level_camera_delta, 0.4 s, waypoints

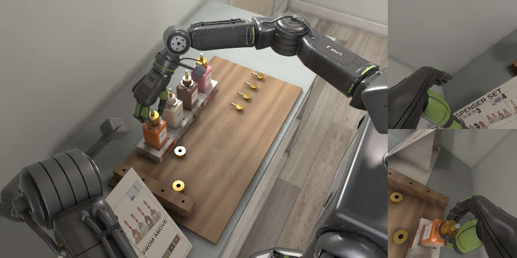R -116 755 654, -3 100 0, -70 -2 -71, 28, tips 15 27 124, 24 68 125, 6 71 125, -10 43 56, -22 42 51. L -215 509 243, 0 100 0, 86 0 -51, 96, tips 15 12 123, 21 -106 124, 4 -106 125, -13 -107 122, -28 -104 102. Base. Camera 920, -1 78 63, 100 1 0

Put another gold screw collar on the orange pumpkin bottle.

R500502499498570499485t502516496i499494499m500490497r500499500l501499500 L499500500t500500500 B500500500
